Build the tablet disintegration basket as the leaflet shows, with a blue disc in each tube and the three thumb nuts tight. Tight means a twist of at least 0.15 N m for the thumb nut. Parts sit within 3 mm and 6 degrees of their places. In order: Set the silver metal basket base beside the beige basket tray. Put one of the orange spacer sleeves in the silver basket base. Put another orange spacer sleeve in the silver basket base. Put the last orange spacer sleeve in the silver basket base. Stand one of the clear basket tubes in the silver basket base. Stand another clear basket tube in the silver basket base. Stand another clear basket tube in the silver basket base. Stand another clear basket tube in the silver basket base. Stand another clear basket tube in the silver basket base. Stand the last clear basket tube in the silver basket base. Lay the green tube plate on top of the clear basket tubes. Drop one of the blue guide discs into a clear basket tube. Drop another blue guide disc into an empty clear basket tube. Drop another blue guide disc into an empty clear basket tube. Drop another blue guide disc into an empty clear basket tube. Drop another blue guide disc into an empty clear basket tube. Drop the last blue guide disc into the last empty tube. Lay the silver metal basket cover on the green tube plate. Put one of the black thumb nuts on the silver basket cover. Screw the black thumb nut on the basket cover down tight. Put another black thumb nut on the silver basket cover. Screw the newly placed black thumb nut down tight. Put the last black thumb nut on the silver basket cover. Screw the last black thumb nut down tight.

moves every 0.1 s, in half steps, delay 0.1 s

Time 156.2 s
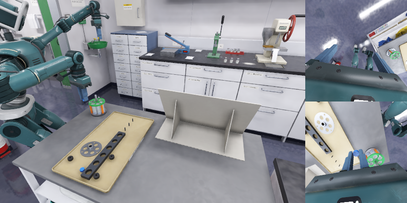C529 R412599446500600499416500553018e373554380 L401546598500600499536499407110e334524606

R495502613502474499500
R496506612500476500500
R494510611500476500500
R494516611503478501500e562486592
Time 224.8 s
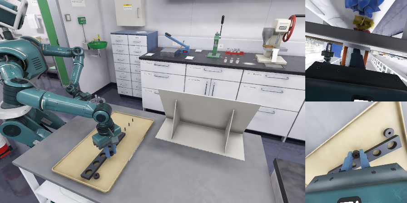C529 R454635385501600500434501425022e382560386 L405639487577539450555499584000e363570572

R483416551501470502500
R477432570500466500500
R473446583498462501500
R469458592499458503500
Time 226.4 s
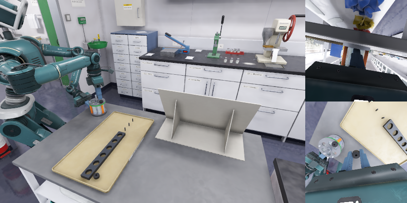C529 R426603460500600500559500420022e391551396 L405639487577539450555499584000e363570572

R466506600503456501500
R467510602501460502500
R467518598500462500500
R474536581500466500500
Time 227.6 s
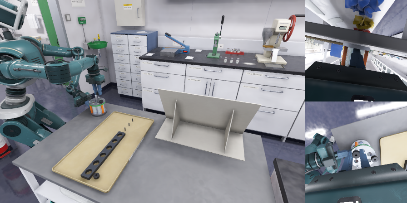C529 R414616493500600500591500459022e404554418 L405639487577539450555499584000e363570572

R504516500
R502520499
R502518499
hold
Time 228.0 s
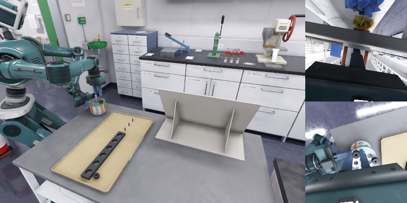C529 R414620493500600500591500459022e405555418 L405639487577539450555499584000e363570572

hold
R503506501498516501500e501494502
R503506501500536500500
R503504501500568500500
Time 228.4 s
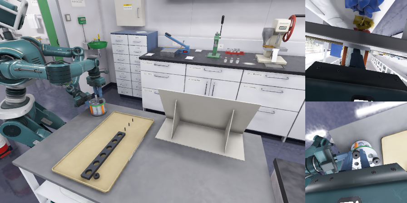C529 R414620493500600500588500452022e405555419 L405639487577539450555499584000e363570572

R502502499500596500500
R502502499500610500500
R503502501500604500500e501500502
R503502501500566500500
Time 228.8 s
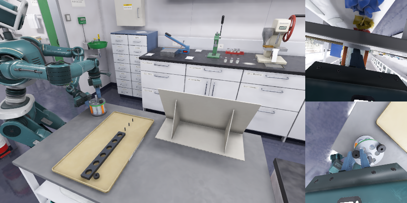C529 R414621493501600500536499407022e405556418 L405639487577539450555499584000e363570572

hold
hold
R502502499501500502500
hold
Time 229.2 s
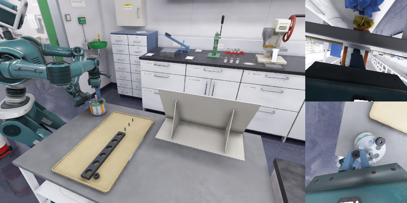C529 R414621493500600500518500402022e405556419 L405639487577539450555499584000e363570572

hold
R503502501500500500500
R503502501500502500490
R503504501500514500500
R503508501500530500500
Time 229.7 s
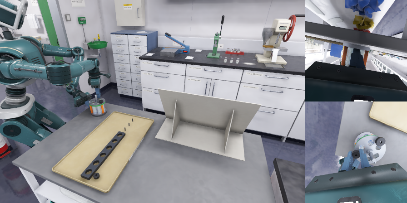C529 R414621493500600500514500401022e405556419 L405639487577539450555499584000e363570572

R503508501500560500500
R503504501500588500500
R503504501500606500500e502500499
R503504501500610500500
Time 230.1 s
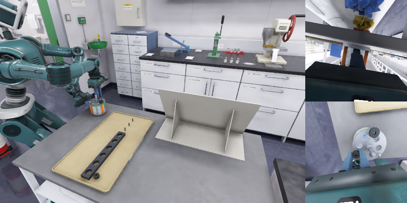C529 R414621492500600499466499406022e405556419 L405639487577539450555499584000e363570572

R503504501500610500500
R504504503500610500500e502500499
R504504503500612500500
R504504503500612500500
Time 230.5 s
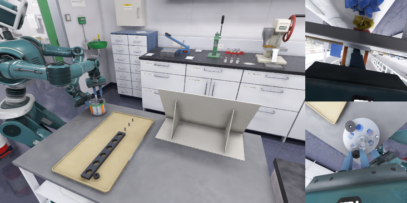C529 R414621492500600500405500469022e405556418 L405639487577539450555499584000e363570572

R504504503500610500500
R504504503500610500500e502498504
R504504503500610500500
R504504503500610500500
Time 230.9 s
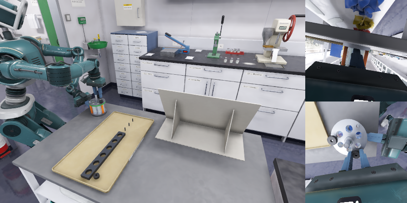C529 R414621492500600499408500539022e405557418 L405639487577539450555499584000e363570572

R505504502501612497500
R505504502501612497500
R505504502500610500500
R505504502500610500500e501500502
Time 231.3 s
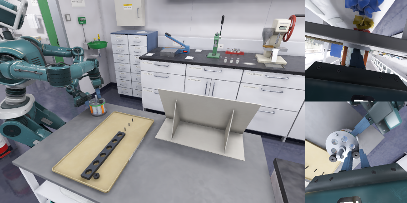C529 R414621492500600500464500593021e405557418 L405639487577539450555499584000e363570572

R505504502500612500500
R505504502500612500500
R505504502499610498500
R505504502499610498500e501500502
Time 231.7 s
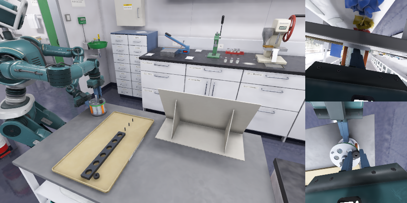C529 R414621493500600500552500585021e405558418 L405639487577539450555499584000e363570572

R504504500500610500500
R504504500500608500500
R504504500500576500500
R504504500500532500500
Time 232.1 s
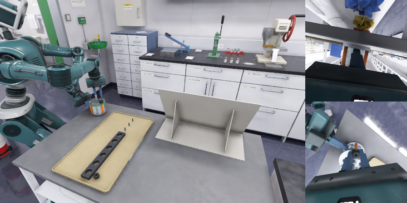C529 R414621493500600500595500530021e405559418 L405639487577539450555499584000e363570572

hold
hold
R503502501
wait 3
R504502500500484500515
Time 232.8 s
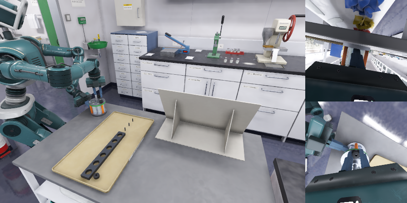C529 R414621493500600500596500528021e405559418 L405639487577539450555499584000e363570572

R504504500500466500508
R502504499500436500500
R502502499500410500500
R502502499500398500500
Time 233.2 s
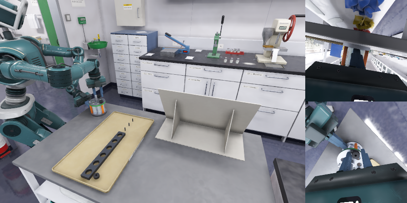C529 R414622493500600500581500559029e405559418 L405639487577539450555499584000e363570572

R502502499500394500500
R502502499500394500500e501490502
R503500501500394500500
R503500501500396500500
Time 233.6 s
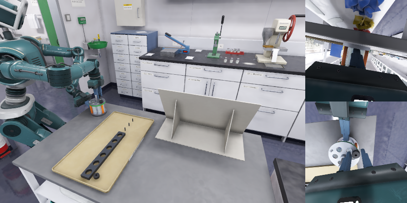C529 R414622493501600500507500600029e405558418 L405639487577539450555499584000e363570572

R502502499500396500500
R502502499498394501500
R502502499498394501500
R503502501501394502500
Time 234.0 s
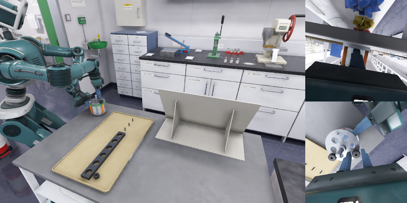C529 R414622493501600499442501582029e405558418 L405639487577539450555499584000e363570572

R503502501501396502500e501492502
R502502499500396500500
R502500499500394500500
R502502499500394500500
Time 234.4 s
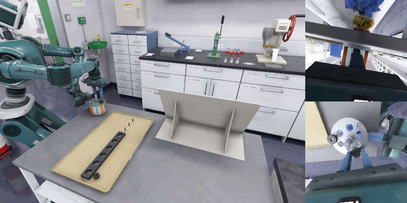C529 R414622493501600500402501518029e405557419 L405639487577539450555499584000e363570572

R503502501500394500500
R502502499500396500500
R502502499500396500500e500496500
R502502499498394501500
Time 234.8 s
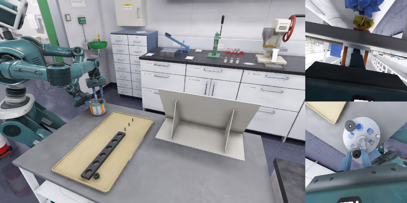C529 R414622493501600500417501444029e405557418 L405639487577539450555499584000e363570572

R501502502498394501500
R503502501501396502500
R502502499501396502500e502494499
R502502499500394500500
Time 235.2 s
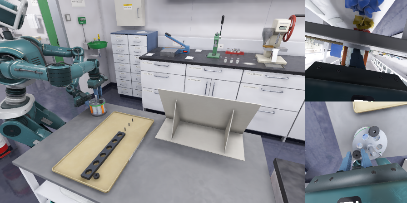C529 R414622493500600500490500401029e405556418 L405639487577539450555499584000e363570572

R503500501500394500500
R503502501500394500500
R502502499500394500500
R502502499500394500500
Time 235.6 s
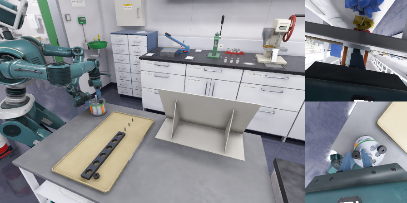C529 R414622493501600500563500422029e405556418 L405639487577539450555499584000e363570572

R502502499498402501500e503496501
R502502499498438501500
hold
hold
